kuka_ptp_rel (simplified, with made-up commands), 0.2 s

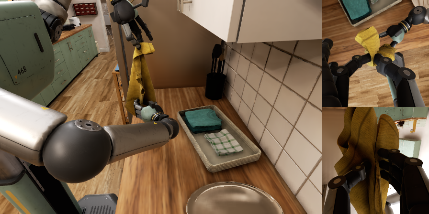R joints 71 20 -112 78 3 55 -31, 440 139 1105, -46 88 -10, -89 -46 -1, 12, tips 0 -16 145, 23 13 147, 0 14 147, -23 14 147. L joints 151 38 -116 130 -67 26 -107, 452 147 1368, 32 -6 -94, -30 -95 -4, 0, tips 0 5 144, 23 -78 145, 0 -12 145, -23 -78 145. Torso joints 922. Base. Camera 524 -529 1524, 0 84 -55, 100 -3 -4

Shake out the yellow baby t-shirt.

R: GRIP(3.2)
R: SET_thumb({thumb_x 0.0, thumb_y 2.6, thumb_z 0.0})
R: SET_index({index_x 0.0, index_y -3.1, index_z 0.1})
R: SET_middle({middle_x 0.0, middle_y -2.8, middle_z 0.0})
R: SET_ring({ring_x 0.0, ring_y -2.8, ring_z 0.0})
